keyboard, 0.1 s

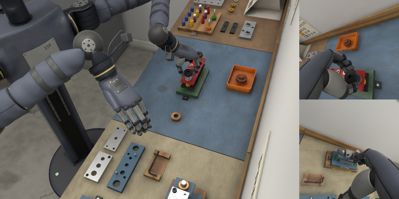R -107 602 487, 0 100 0, 68 0 -73, 96, tips 15 -12 123, 21 106 124, 4 106 125, -13 107 122, -28 104 102. L 77 788 839, 0 100 0, -98 0 -17, 30, tips 16 -25 124, 24 -69 125, 6 -70 125, -10 -43 56, -22 -42 51. Camera 915, -7 74 66, 100 10 0

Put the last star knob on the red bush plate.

L> f3 x15
